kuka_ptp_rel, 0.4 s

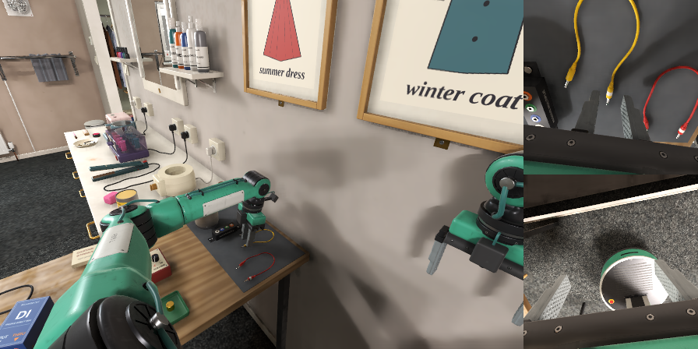R joints 111 3 -102 81 -68 84 -106, 570 98 267, 0 0 -100, 0 -100 0, 110. L joints 32 70 -31 79 71 -98 -10, 499 654 31, -17 3 -99, -16 -99 0, 28. Torso joints 533. Camera 111 75 632, 55 70 -45, 79 -62 0

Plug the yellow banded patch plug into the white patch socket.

L: PTP_REL {A1 -0.25, A2 -0.62, A3 -0.37, A4 -0.83, A5 -0.49, A6 0.75, A7 -1.52}
